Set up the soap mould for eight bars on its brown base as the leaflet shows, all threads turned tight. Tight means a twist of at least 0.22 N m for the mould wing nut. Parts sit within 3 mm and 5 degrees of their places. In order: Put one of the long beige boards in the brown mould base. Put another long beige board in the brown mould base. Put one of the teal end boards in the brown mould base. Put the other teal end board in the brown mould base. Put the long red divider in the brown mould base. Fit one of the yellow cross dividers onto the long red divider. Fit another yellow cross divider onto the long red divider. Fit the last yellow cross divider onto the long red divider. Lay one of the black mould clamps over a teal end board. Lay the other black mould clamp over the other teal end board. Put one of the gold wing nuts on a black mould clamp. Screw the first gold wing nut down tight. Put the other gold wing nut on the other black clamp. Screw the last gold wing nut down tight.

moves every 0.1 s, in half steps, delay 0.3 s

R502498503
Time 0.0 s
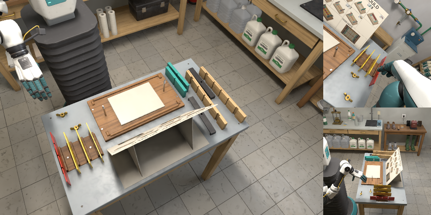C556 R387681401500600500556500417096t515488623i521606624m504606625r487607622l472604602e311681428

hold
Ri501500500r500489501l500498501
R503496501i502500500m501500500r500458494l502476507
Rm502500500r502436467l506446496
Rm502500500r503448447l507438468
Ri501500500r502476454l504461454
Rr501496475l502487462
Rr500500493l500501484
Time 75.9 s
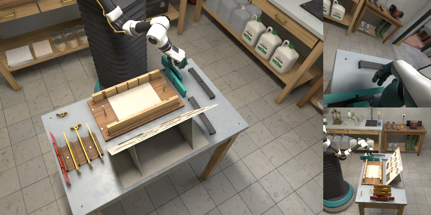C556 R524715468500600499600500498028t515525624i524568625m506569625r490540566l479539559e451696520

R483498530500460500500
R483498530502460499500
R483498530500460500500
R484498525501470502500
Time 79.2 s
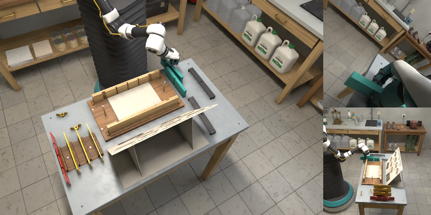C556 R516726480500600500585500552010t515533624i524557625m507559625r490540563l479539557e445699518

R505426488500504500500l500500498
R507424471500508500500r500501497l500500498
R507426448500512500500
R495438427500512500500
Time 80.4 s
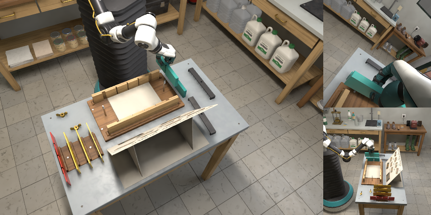C556 R507697451500600500589500545010t515533624i523557626m506558625r490542556l478541552e440684489

R482526485520500470500
R492520498516500475500
R497510502508500486500
hold
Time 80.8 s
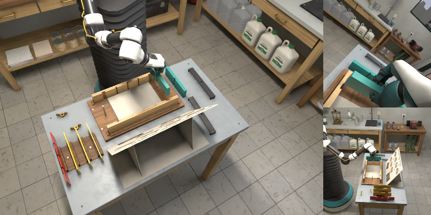C556 R498699440510599507587487547010t515533624i523557626m506558625r490543556l478542551e426680480

hold
hold
R500504504501502502500
R500510504505506504500
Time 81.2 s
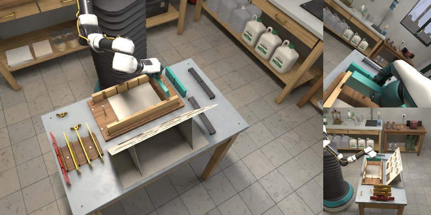C556 R497702439522596515585474546010t515533624i523557626m506558625r490543556l478542551e420681479

R500514504
R500510504501504502500
R499508503
R498504501500504500500
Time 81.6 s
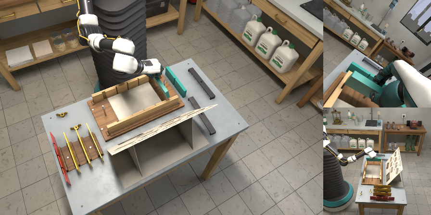C556 R497704439521596516586474544010t515533624i523557626m506558625r490543556l478542551e420681479

R499504498
R499504498497502499500
R500502500
R498502501497498499500
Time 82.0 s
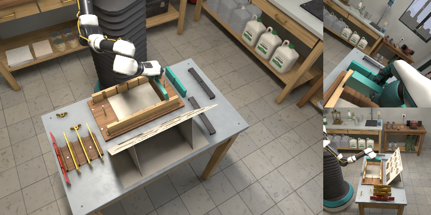C556 R497706439520597516587474542010t515533624i523557626m506558625r490543556l478542551e420682480

R498500501497496499500
R498500501497496499500
R500500504493496504500
R502502508489498509500
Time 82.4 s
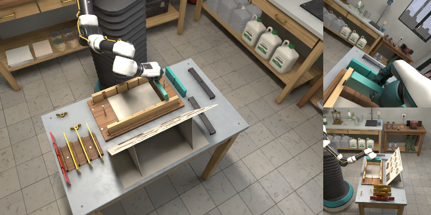C556 R497707439521597515587475542010t515533624i523557626m506558625r490543556l478542551e420682480

R510506513485498518500
R513510515482500526500
R513510515484500525500m499492497
R511506512489502518500
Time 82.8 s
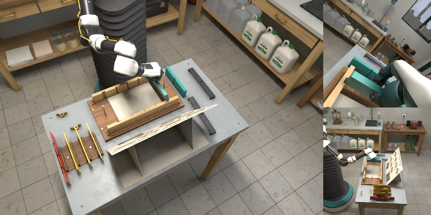C556 R497708439518598511587479545010t515533624i523557626m506558625r490543556l478542551e422683481

R504500507494500510500
R500498504
R499496503498500501500
hold
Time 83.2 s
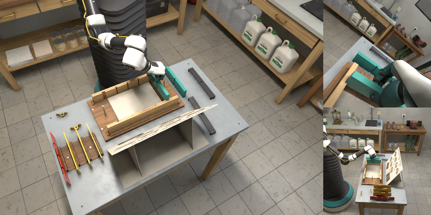C556 R499711440503600502589496546010t515533624i523557626m506558625r490543556l478542551e430685485

hold
R499508503
R499520503
R499528503
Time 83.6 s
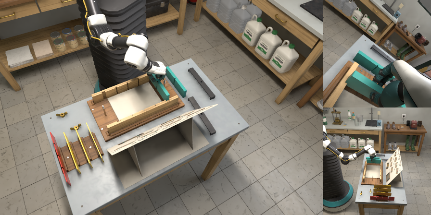C556 R499711441501600500589499546010t515533624i523557626m505558625r490543556l478542551e431685486

R499528503
R500526504
R500524504
R499518503
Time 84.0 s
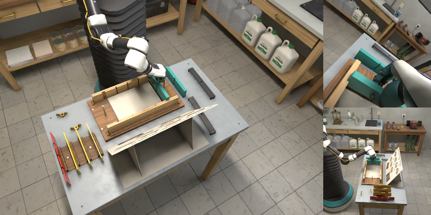C556 R499716440501600501589499546010t515533624i523557626m505558625r490543556l478542551e431686487

R499514503
R499506503
hold
hold
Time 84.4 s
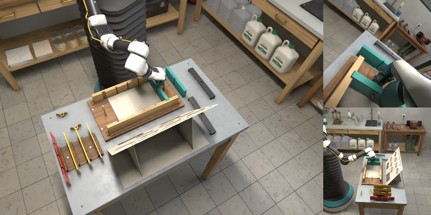C556 R499721441501600501589499546010t515533624i523557626m505558625r490543556l478542551e431687488

R499500503493504495500
R499500503486508492500
hold
R499498503495504498500
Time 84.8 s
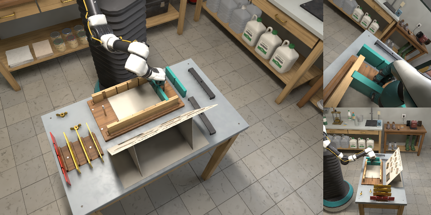C556 R499722441502600500589498546010t515533624i523557626m505558625r490543556l478542551e431687488

hold
hold
Rt502516495i499491497m500493497
Rt501506499i500497499m500498499
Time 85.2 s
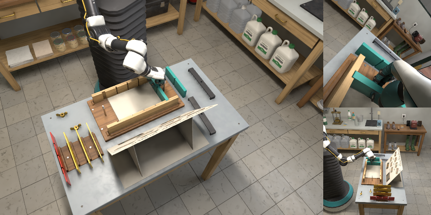C556 R499722441505600494590498543010t514533624i523557626m505559625r490543556l478542551e428690490

Rt500499500i500501500m500501500
Rt500497500i499503500m500503500
Rt500495500i500505500m500505500
Rt501491500i500512500m500510500r500500503l500499504
Rt501495500i500510500m500507500r500499503l500499503
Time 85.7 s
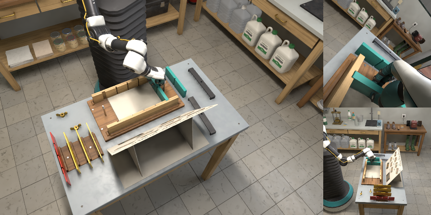C556 R499722440505600494591498542012t514532624i524558626m506559626r490543556l478542551e428690490

Ri500506500r500498507l501498506
Rm501500500r500499504l501499503
Ri500499500l500500503
Rr500500502l500500502
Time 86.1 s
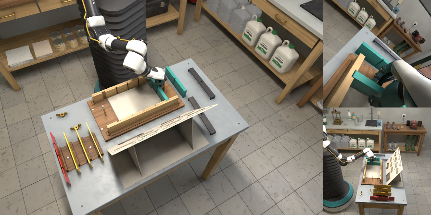C556 R499722440505600494591498542028t515525624i523568626m506568626r490542558l478541553e428690490

hold
R499490503r500500502
R502462503505500504500r500500502l501500501
R506434510508498507500r500500502
R520438535508496507500l501500501
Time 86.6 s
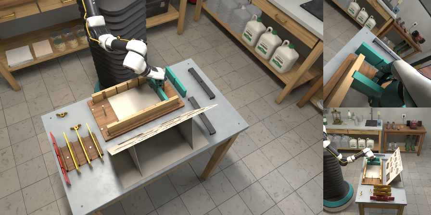C556 R499722440505600494591498542029t515525624i523568626m507568626r490541563l478540558e428690490

R535466563507494505500r500499501
R561494571505494504500l500499501
R580510565501494502500
R588516554501494502500
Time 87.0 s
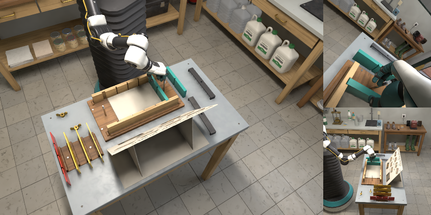C556 R501713443502600498590499544028t515525624i523568626m507568626r490541565l479540559e431688489

R581514542500494500500
R550506524
R518502511497498499500
hold
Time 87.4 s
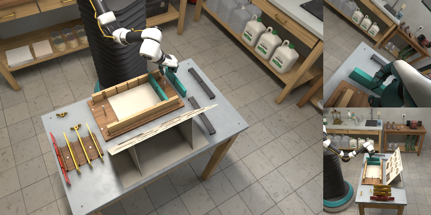C556 R515714456500600500588500547028t515525624i523568626m507568626r490540566l479539560e445688498

hold
R499496503500500500500
R502508503
R502530503
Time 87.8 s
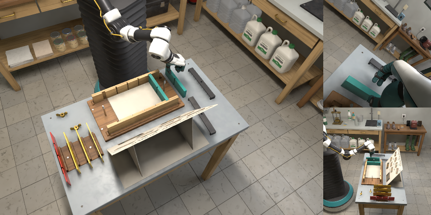C556 R522716458500600500587500549028t515525624i523568626m507568626r490540566l479539560e451687501

R499546503
R497548502
R499534503
R499516503
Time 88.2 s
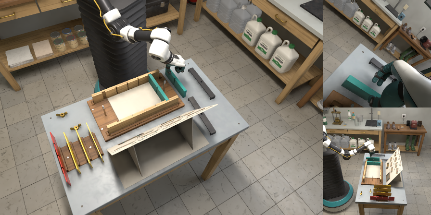C556 R522718459500600500587500549028t515525624i523568626m507568626r490540566l479539560e451687501

hold
hold
Rt500505500i500493500m500494500
hold
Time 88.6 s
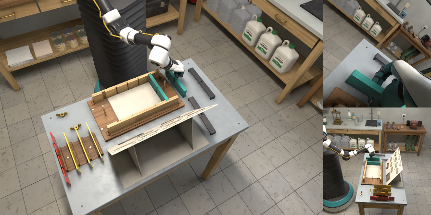C556 R522726458500600500587500549028t515525624i523568626m507568626r490540566l479539560e450688502

Rt500505500i500493499m500494499
Rt500504500i500493499m500494499
Rt500504500i500494500m500495500
Rt500504500m500496500
Rt500499500i500501500
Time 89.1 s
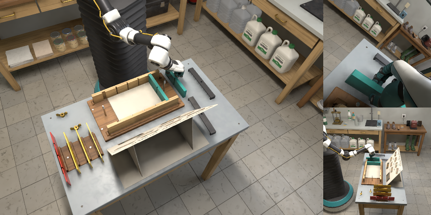C556 R522726458500600500587500549018t515529624i523562626m507562625r490540566l479539560e450688502

Rt501509497i499496498m499497498l500500499
Rt502517494i498492496m499493496r500500497l501500497
Rt502524491i498488495m499491495
R501492502t502522492r500500497
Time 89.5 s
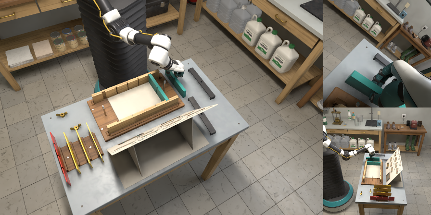C556 R522726458500600500587500549013t515531625i524558626m507558625r490540566l479539560e450688502

R509468500502508499500m500491496r500500497l501501497
R520442495502516499500
R535434492500528500500i498489496r500500497
R544444489498536501500m499490495r500500497l500500498
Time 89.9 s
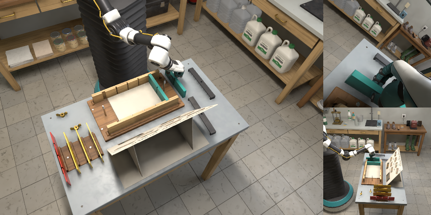C556 R522726458500600500587500549010t515533624i523558625m506558625r490540563l479539557e450688502

R548456487500540500500
R549458486499540498500r500501497l500500498
R548460484497540499500
R548460484497540499500
